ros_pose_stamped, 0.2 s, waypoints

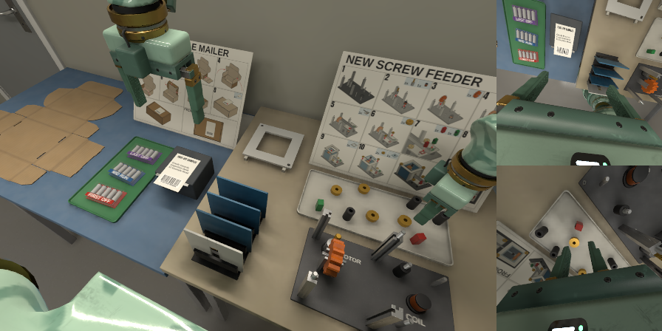R 502 -209 946, -1 0 -100, -87 49 1, 34. L 394 293 1134, 0 0 -100, 0 -100 0, 110. Base. Camera 133 31 1383, 59 26 -76, 39 -92 0
right_pose: {position: {x: 0.5016, y: -0.2087, z: 0.9461}, orientation: {x: 0.506, y: -0.863, z: -0.002, w: 0.005}}
right_gripper: {position: 0.0335}
left_pose: {position: {x: 0.3939, y: 0.2930, z: 1.1339}, orientation: {x: -1.000, y: -0.001, z: 0.000, w: 0.000}}
left_gripper: {position: 0.1100}
base: {forward: 0.0000, left: 0.0000, turn_left: 0.000}

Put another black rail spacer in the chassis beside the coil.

right_pose: {position: {x: 0.5510, y: -0.2164, z: 0.9254}, orientation: {x: 0.506, y: -0.863, z: 0.002, w: 0.001}}
right_gripper: {position: 0.0340}
left_pose: {position: {x: 0.3936, y: 0.2930, z: 1.1340}, orientation: {x: -1.000, y: -0.001, z: 0.000, w: 0.000}}
